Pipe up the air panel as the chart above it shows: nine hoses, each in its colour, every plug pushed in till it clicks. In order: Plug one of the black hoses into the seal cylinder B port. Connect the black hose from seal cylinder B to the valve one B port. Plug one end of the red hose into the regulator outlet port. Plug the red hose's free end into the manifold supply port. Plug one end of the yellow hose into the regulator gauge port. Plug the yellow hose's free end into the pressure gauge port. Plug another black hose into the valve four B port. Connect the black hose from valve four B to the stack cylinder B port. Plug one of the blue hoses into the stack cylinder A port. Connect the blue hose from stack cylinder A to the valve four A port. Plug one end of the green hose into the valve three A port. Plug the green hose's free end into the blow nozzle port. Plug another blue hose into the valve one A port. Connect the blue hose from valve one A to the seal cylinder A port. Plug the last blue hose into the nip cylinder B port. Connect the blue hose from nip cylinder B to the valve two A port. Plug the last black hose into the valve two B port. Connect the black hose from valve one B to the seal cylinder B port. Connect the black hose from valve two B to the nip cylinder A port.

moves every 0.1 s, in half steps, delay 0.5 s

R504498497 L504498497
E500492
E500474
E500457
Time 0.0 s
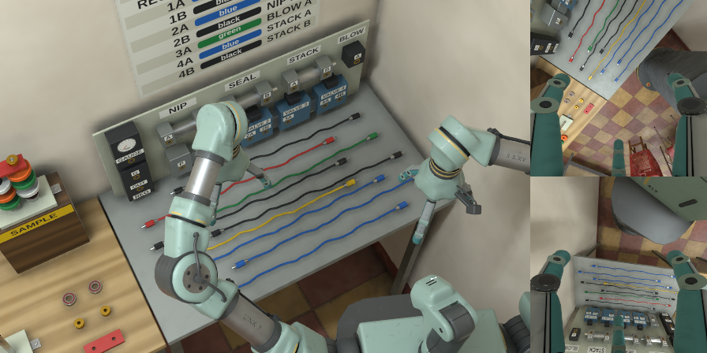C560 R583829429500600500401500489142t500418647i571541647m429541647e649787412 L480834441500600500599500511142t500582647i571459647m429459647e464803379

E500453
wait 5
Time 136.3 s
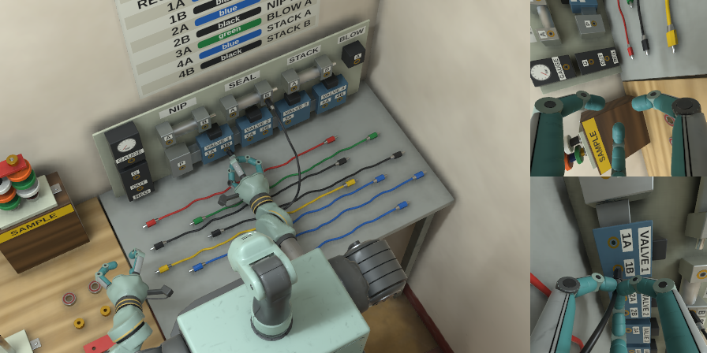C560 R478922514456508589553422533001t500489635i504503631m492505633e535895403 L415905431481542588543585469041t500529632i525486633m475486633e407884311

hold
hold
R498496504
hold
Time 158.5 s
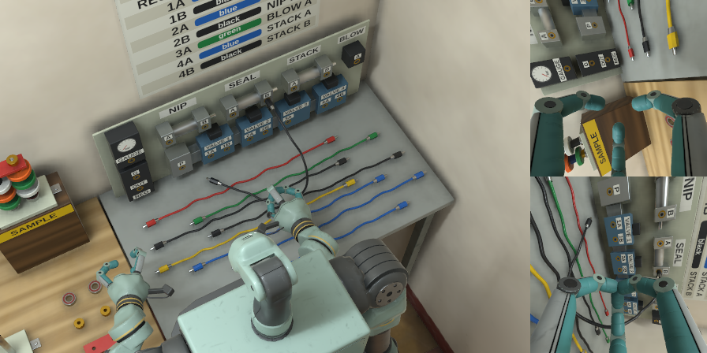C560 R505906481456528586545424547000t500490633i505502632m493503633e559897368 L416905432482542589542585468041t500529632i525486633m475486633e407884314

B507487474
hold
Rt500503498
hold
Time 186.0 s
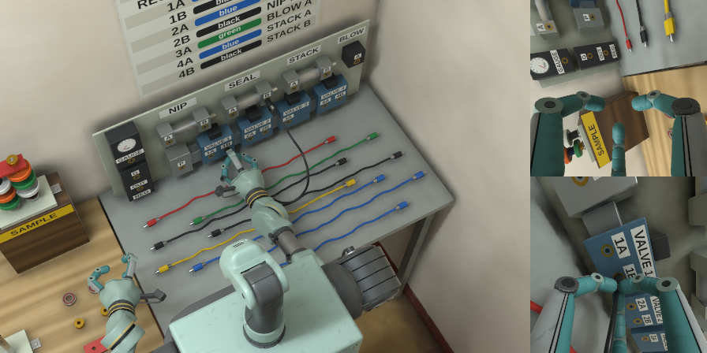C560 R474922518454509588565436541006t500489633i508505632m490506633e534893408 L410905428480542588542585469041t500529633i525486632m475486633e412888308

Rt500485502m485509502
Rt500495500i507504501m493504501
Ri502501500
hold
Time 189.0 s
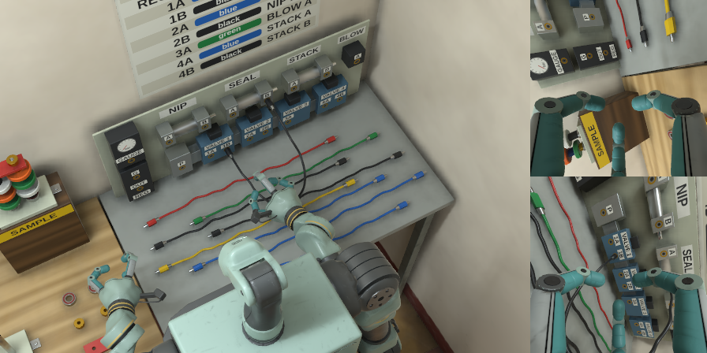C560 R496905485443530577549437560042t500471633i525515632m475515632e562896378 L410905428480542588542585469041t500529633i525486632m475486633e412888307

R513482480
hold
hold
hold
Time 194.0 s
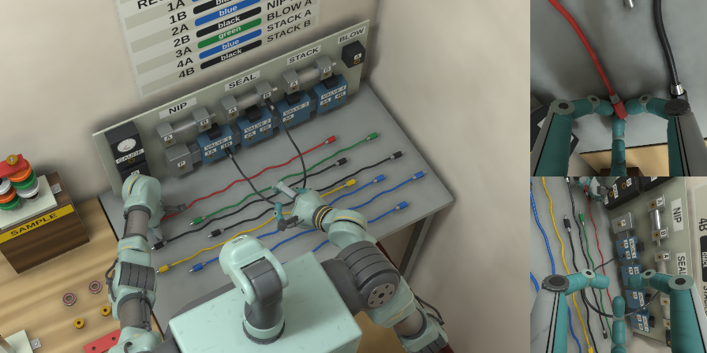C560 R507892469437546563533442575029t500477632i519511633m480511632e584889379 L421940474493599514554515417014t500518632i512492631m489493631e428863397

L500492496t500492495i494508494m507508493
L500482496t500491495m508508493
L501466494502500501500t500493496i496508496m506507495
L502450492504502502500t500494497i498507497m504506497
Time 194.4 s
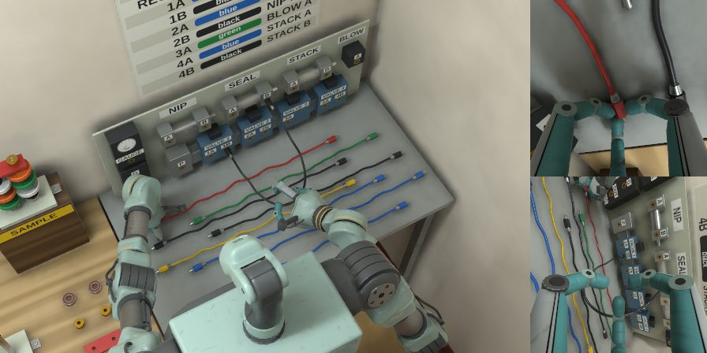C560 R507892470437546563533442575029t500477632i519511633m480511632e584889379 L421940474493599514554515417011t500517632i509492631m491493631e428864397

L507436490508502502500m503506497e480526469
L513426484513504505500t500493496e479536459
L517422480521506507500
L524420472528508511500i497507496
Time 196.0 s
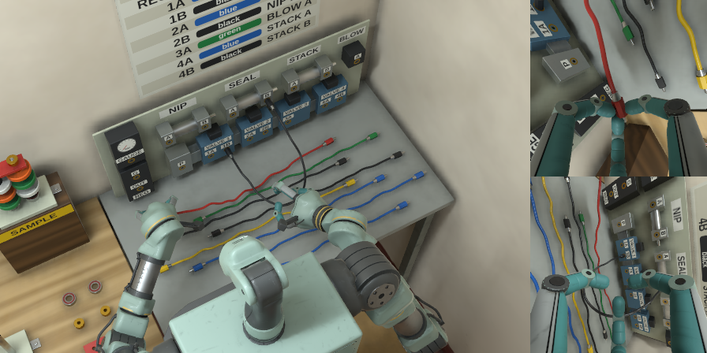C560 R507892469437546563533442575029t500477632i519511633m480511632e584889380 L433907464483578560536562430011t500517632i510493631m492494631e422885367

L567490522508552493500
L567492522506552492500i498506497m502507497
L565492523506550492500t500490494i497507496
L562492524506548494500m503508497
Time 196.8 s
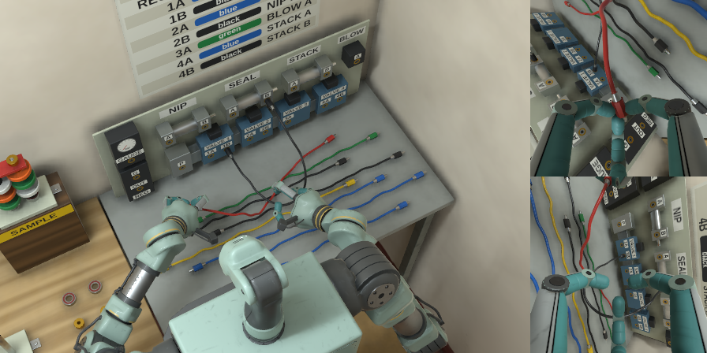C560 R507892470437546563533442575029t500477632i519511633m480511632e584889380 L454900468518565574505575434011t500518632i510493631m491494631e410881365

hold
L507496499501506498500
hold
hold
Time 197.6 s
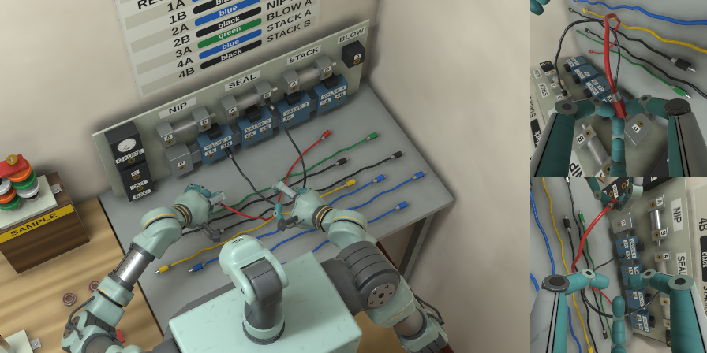C560 R507892470437546563533442575029t500477632i519511633m480511632e584889379 L466899472542561567489577437011t500518632i510493631m491494631e406874373

R499496497
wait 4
R497498496502498501500
R492498494502494501500
R484498487504490500500e501500503
R476496481509482500500e501500503
R468494474512476502500e502500501
R461492468515470501500e507496504
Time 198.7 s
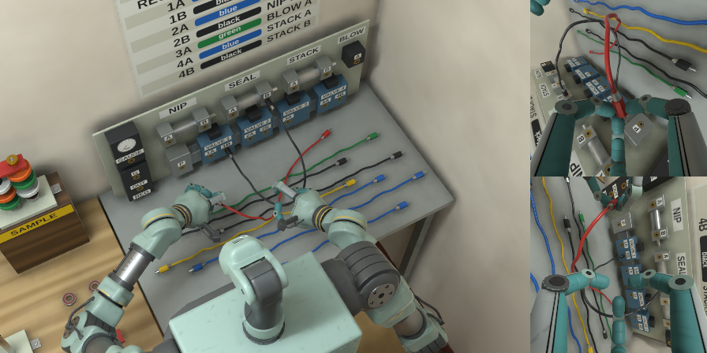C560 R507892469437546563533442575029t500477632i519511633m480511632e584889379 L466899472542561567489577437011t500518632i510493631m491494631e406874373

R456488463519466503500e511494506
R453486457522464505500e512494504
R454484455528464508500e514492503 Li498509496
R455482453529466509500e514492503
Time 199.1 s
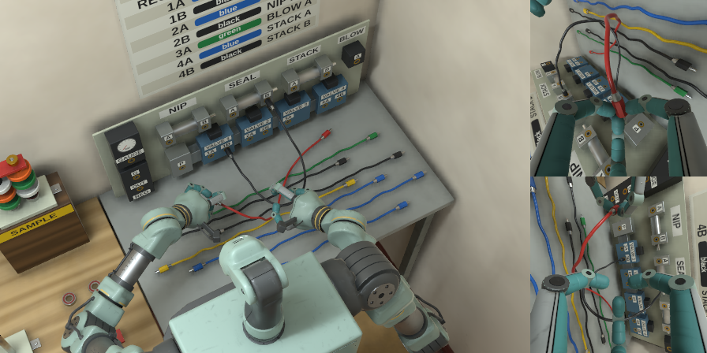C560 R505892468434544561529441575029t500477632i519511633m480511632e585889380 L466899472542561567489577437011t500518632i510493631m491494631e406874373

R458480455532468512500e516492504
R463478458534470513500e518490505
R470478462535474514500e518490505
R477478467535480514500e518490505
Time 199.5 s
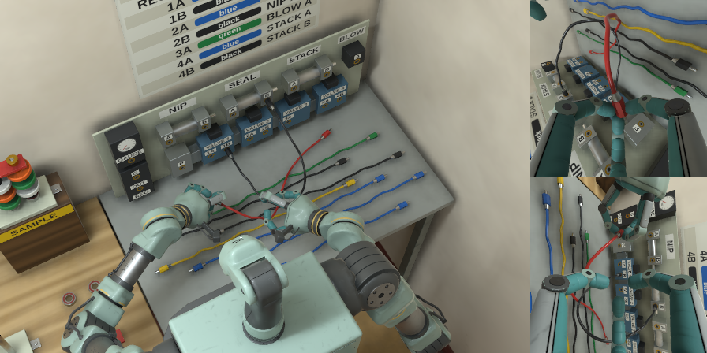C560 R498891463424538552517434573029t500477632i520511633m480511632e586888380 L466899472542561567489577438011t500518632i510493631m491494631e406874373

R483480473534486513500
R488484480533492511500
R494488486531498510500
R499494493528502506500e514492503
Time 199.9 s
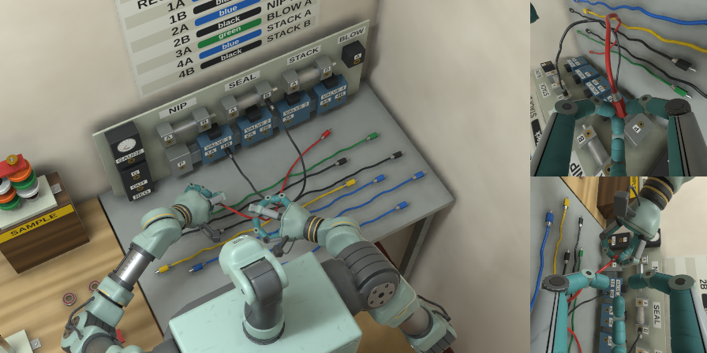C560 R491888456413525542509423564029t500477632i520511633m480511632e589887379 L466899472542561567489577437011t500518632i511494632m492494631e406874373

R504498497525506504500e514490503
R506502501521508502500e513492505
R508506502518508500500e512492504
R508508502514508499500e510494503
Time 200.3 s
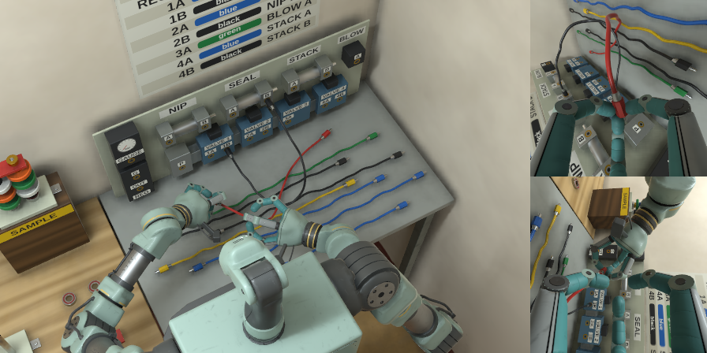C560 R488885451408511537510413549029t500477632i520511633m480511632e592885380 L466899472542561567489577437011t500518632i511494632m492494631e406874373

R508508502513508498500e507496504
R506506501510508498500e505496503
R504506500
hold
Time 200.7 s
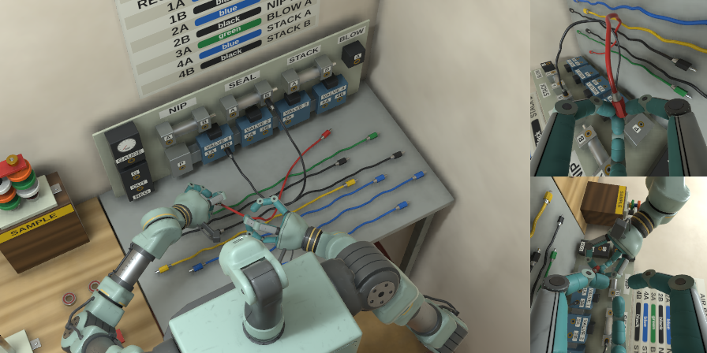C560 R488884451408502540513408536029t500477632i520511633m480511632e594883380 L466899472542561567489577438011t500518632i511494632m492494631e406874373

hold
R499498497501500498500
hold
hold
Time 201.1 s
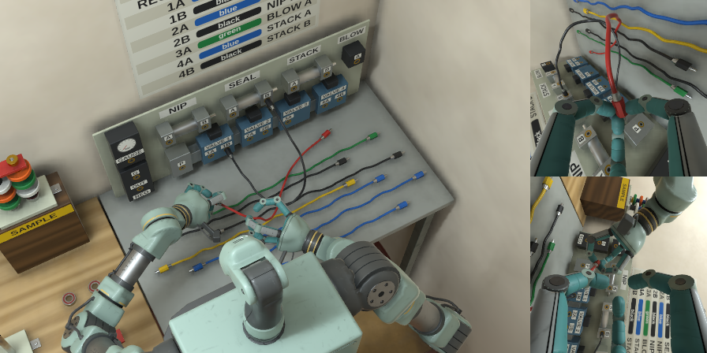C560 R489885452410500544514405529029t500477632i520511633m480511632e596882380 L466899472542561567489577437011t500518632i511494632m492494631e406874373

hold
R494506503501502498500
R484518509503504499500
R469536524505508496500
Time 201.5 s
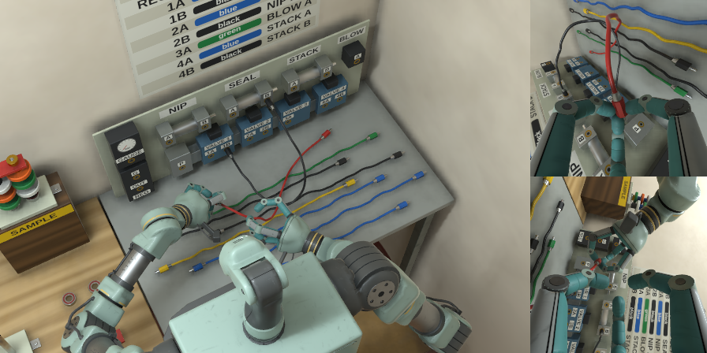C560 R490886452411500545514405527029t500477632i520511633m480511632e596882379 L466899472542561567489577438011t500518632i511494632m492494631e406874373

R454550535505512496500
R443554544506512494500
R435550549505512496500e412544521
R435536549e406542520
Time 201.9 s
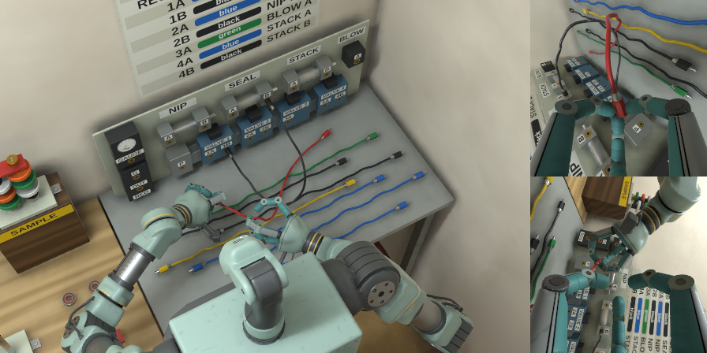C560 R490886452411500545514405527029t500477632i520511633m480511632e596882380 L466899472542561567489577437011t500518632i511494632m492494631e406874373

R437524546502504496500e409534522
R444512538e426526524
R453504529e443516526
R467500519e462510521
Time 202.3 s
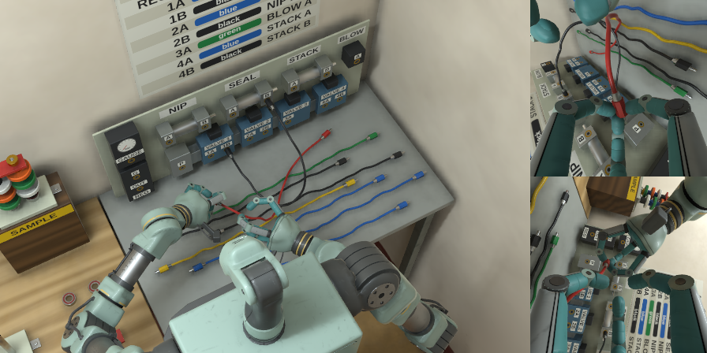C560 R484893457413501550513404524029t500477632i520511633m480511632e587887381 L466899472542561567489577437011t500518632i511494632m492494631e406874373

R478500511e475506514
Re485504508
hold
hold
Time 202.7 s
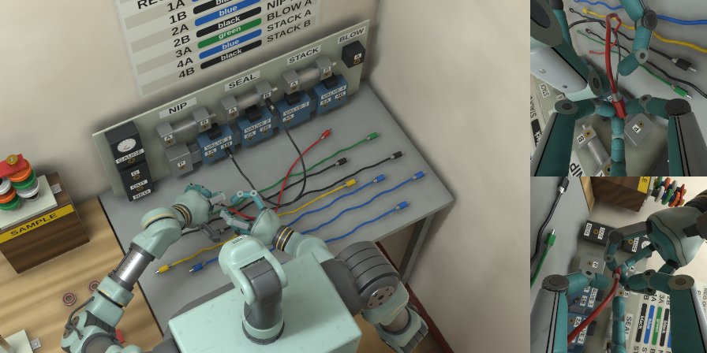C560 R473898465415501553512403522029t500477632i520511633m480511632e573893384 L466899472542561567489577438011t500518632i511494632m492494631e406874373

R501496498t500505500i496498500m503498500
Rt500506500i496497500m504498500
Ri496497500
Rt500504500i495497500m504498500
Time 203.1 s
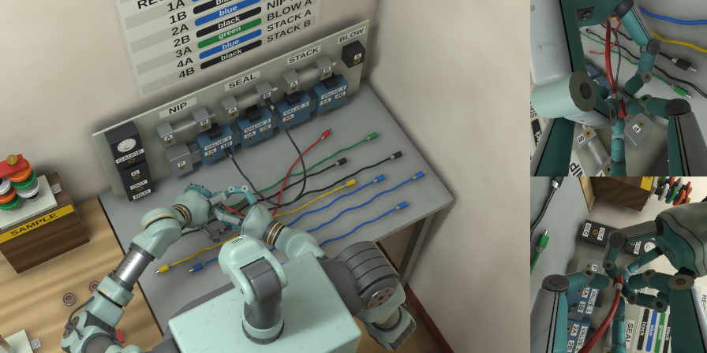C560 R469899468415502553512403522029t500477632i520511633m480511632e568895387 L466899472542561567489577438011t500518632i511494632m492494631e406874373

Rt500503500i495498500m504498500
Rt500503500i495498500m504498500
Rt500504500i495497500m504498500
Rt500504500i495497500m504498500
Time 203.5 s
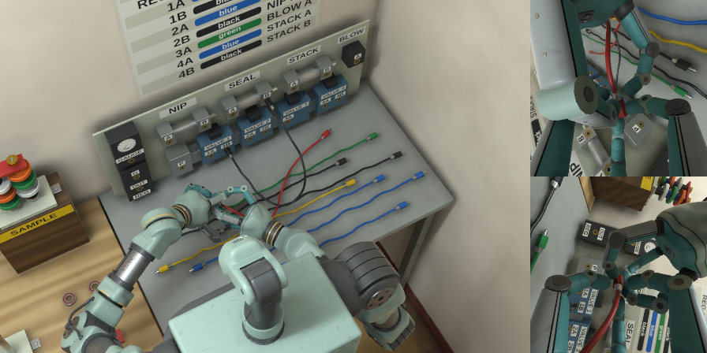C560 R469899468415502553512403522024t500481632i517510633m482510632e568895387 L466899472542561567489577438011t500518632i511494632m492494631e406874373

Rt500499500i498498500m504497500
Ri500499499m504497500
Rt500504497i494496495m503498497
Rt500506497m503499497
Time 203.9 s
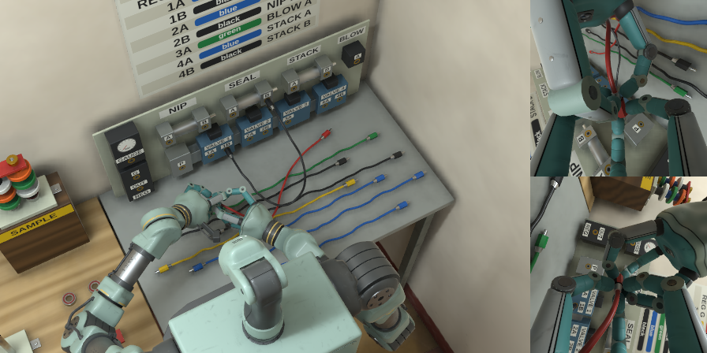C560 R469899468415502553512403522014t500485632i512507633m487508632e568895387 L466899472542561567489577438011t500518632i511494632m492494631e406874373

Lt500489493i497509495
Rt500506497i493495495m503498498
Ri493494495m504497497
Rt500506497i492493494m505497497
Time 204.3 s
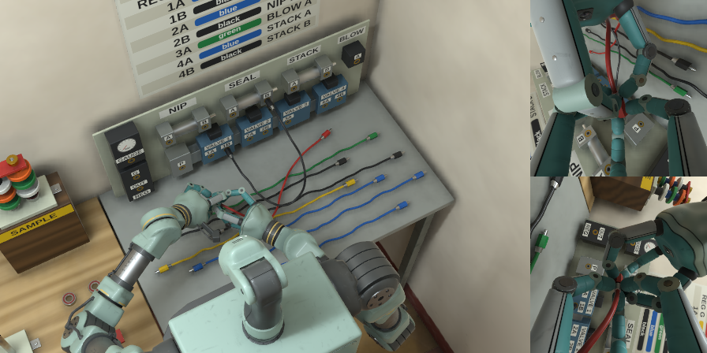C560 R469899468415502553512403522010t500485633i511506634m490506633e568895387 L466899472542561567489577437011t500518632i511494632m492494631e406874373

Rt500507496i491493493m505496496
Rm506496496
Rt500508495i490492492m507496495
Rt500504497i495496496m504498497
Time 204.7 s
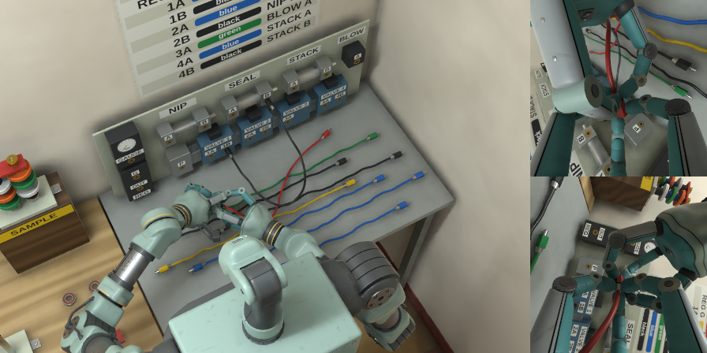C560 R469899468415502553512403522009t500486633i510507633m490506632e568895387 L466899472542561567489577438011t500518632i511494632m492494631e406874373

Rt500500501i499500500m501500500
Rt500498500i501501500m499501500
Rt500497500i503502500m497502500
Rt500496500i504502500m496502500
Rt500498500
Ri503501500m497501501
Ri502500499
Ri501500499
hold
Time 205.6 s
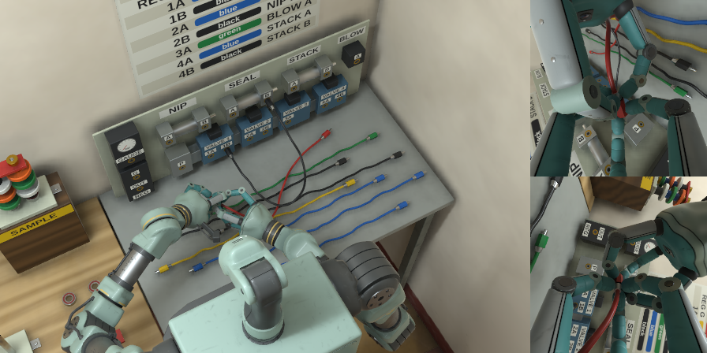C560 R469898468415502553512403522011t500485633i511507633m490506631e568895387 L466899472542561567489577437011t500518632i511494632m492494631e406874373

hold
R502498496
R503498495
hold
R503498495
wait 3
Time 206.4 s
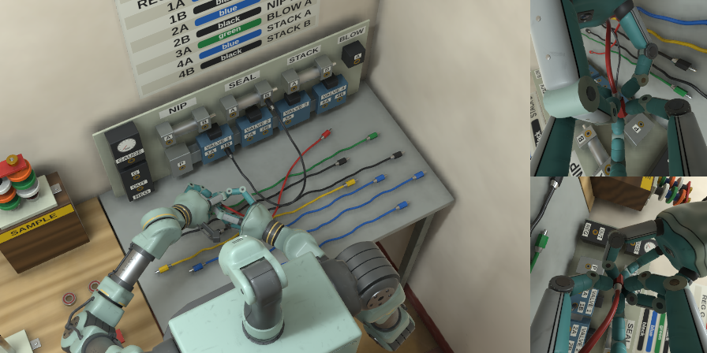C560 R469899468415502553512403522018t500483633i515509633m486508632e568895387 L466899472542561567489577438011t500518632i511494632m492494631e406874373

Rt500506499i496497500m504498500
hold
Ri496497500m504498500
Rt500504500i495497500m504498500
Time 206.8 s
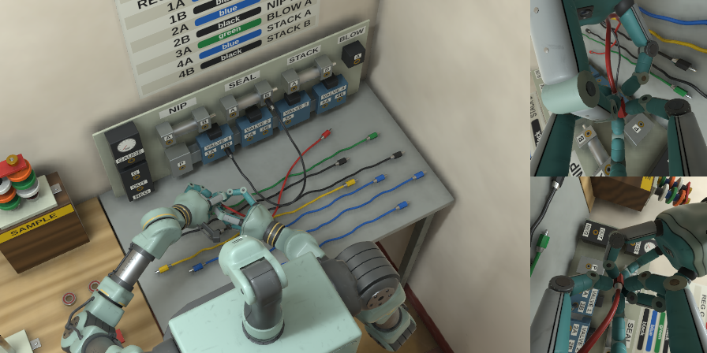C560 R469899468415502553512403522018t500483633i515509633m486508632e569895386 L466899472542561567489577438011t500518632i511494632m492494631e406874373

Rt500499500i495498500m504497500
Ri495498500m500500499
Rt500505496i492496494m508496494
Rt500513491i485492486m516491486
Rt500514491i484491485m517490486
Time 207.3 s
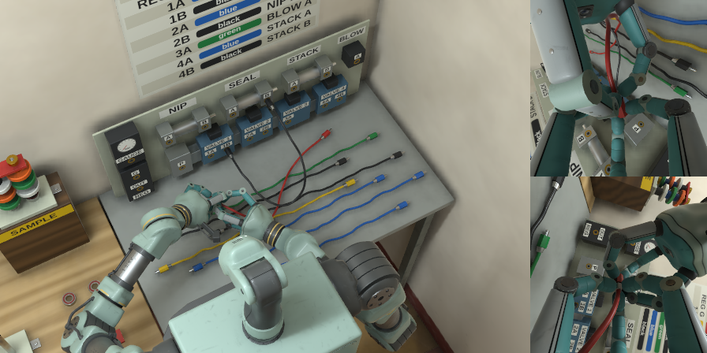C560 R469899468415502553512403522009t500488632i511506633m489506633e569895386 L466899472542561567489577438011t500518632i511494632m492494631e406874373

Rt500512492i485492486m516491487
hold
Rt500512492i485491486
hold
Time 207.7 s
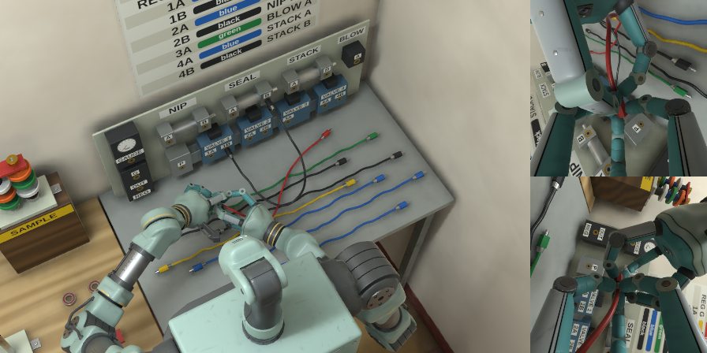C560 R469899468415502553512403522006t500488632i508505634m490505633e569895386 L466899472542561567489577437011t500518632i511494632m492494631e406874373

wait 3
Lt500494496i498504497m502504498
Lt500501500i499500500m501500500
Lt500502500i501499500m499499500
Lt500503500i503499500m497499500
Lt500503500i504499500m496499500
Lt500508501i510495500m489495500
Lt500509500i512494500m483492500
Lt500506501i510494501m484492501
Lt500502500i506497501m492496501
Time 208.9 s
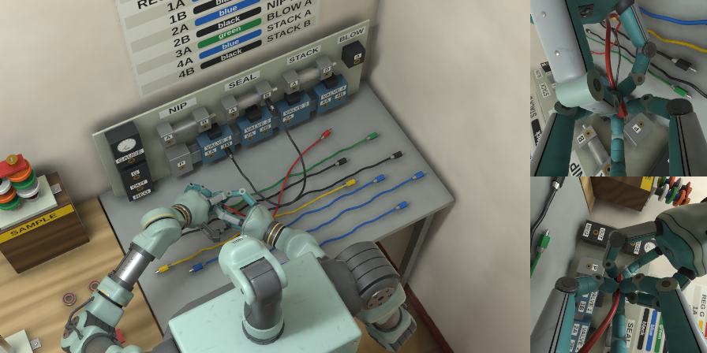C560 R469899468415502553512403522005t500489632i508505633m490506633e569895386 L466899472542561567489577438014t500520632i511492632m491493632e406874373

Lm498499501
hold
Lm501501500
L500496496
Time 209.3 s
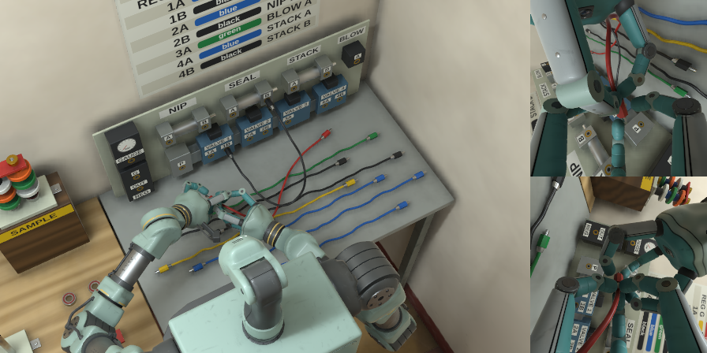C560 R469899468415502553512403522005t500489632i508505633m490506633e569895387 L466899472542561567489577437030t500527633i519489632m482489631e406874373

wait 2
L499496497
L497492494
L492484485
L482474470
L471460453500498500500
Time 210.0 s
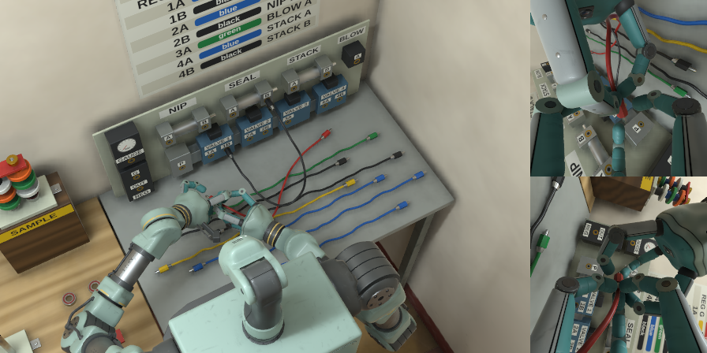C560 R469899468415502553512403522005t500489632i508505633m490506633e569895386 L466899472542561567489577437041t500529633i524486633m475486632e406874373

L455460440501494498500
L442466431504484497500
L428486426506474497500
L416504424510464494500
L407520424511456492500
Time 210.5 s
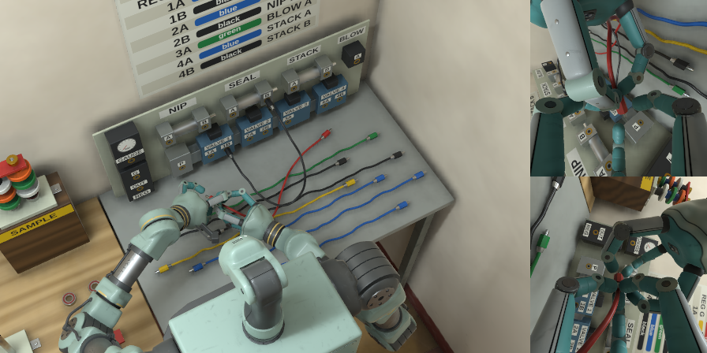C560 R469899468415502553512403522005t500489632i508505633m490506633e569895386 L465897471542561567489577437041t500529633i524486633m475486632e404874372

L403526423513452493500
L402530425513450493500
L402530425513448493500
L402530425513448493500
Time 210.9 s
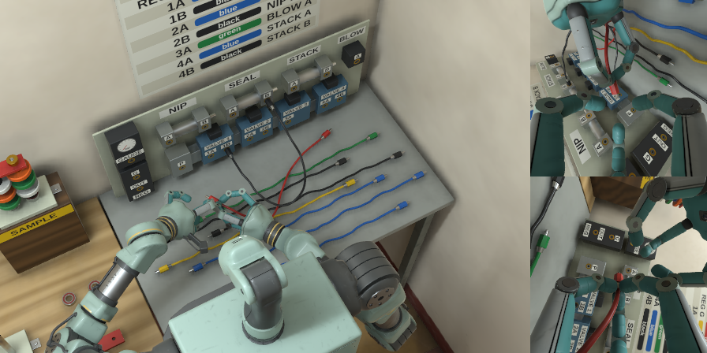C560 R469899468415502553512403522005t500489632i508505633m490506633e569895387 L456892461538559571494578438041t500529633i524486633m475486632e397875362

L402530425513448493500
L405528427513450493500
L407528428513450493500
L418526436510456494500
